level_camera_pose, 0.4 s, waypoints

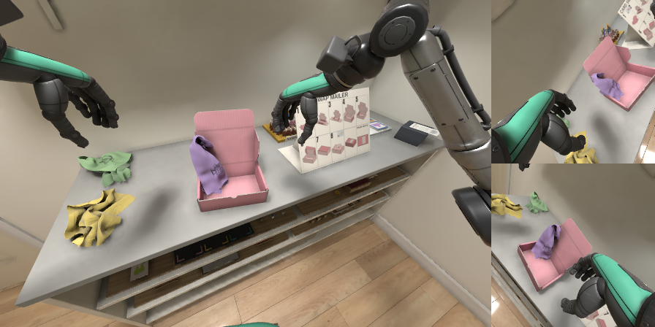R 106 195 333, 0 100 1, -63 -1 77, 49, tips 15 15 124, 21 80 126, 4 79 125, -12 80 122, -28 82 109. L -273 157 268, -1 100 0, -10 0 -99, 51, tips 15 -14 124, 21 -80 125, 4 -81 125, -13 -81 122, -28 -83 109. Base. Head -6 33. Camera 490, 1 66 75, 100 -1 0
R526549333500600501437499577049t500500500i500500500m500500500r500500500l500500500 L432539317499600500490500401051t500500500i500500500m500500500r500500500l500500500 B500500500 E500500

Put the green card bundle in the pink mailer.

R532538334500600502469499595049i499499500r500501500 L432539317499600500490500401052 B500498500 E501500
